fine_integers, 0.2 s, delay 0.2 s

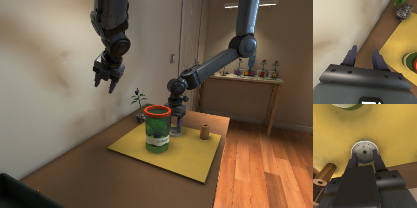R 299 -118 44, 0 0 -100, 95 -30 0, 46. L 548 77 281, 49 -38 -79, -87 -23 -43, 48. Base. Camera 176 670 443, 25 -91 -33, -96 -27 2
29861,-11794,4368,25310,18563,36,4632,54819,7697,28091,-22107,19289,-10123,4771,0,0,0

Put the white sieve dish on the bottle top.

29838,-11750,3408,25310,18554,85,6725,54824,7674,28078,-22108,19295,-10121,4771,-6,-4,0
